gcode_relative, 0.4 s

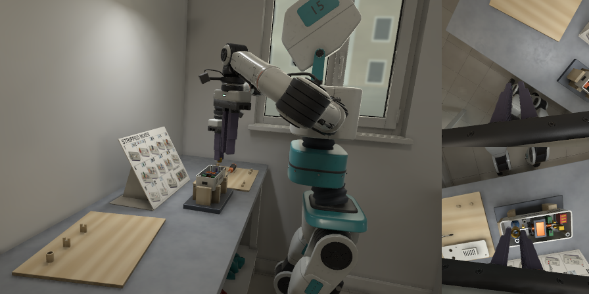R 429 -104 182, 0 -1 -100, 35 94 -1, 20. L 318 320 308, 1 0 -100, 65 -76 0, 15. Base. Camera 167 1175 486, 19 -96 -20, -98 -21 6

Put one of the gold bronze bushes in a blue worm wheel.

T1 G91 G1 X0.1 Y-0.8 Z-2.5 A0.5 B0.1 C0.0 S0.9
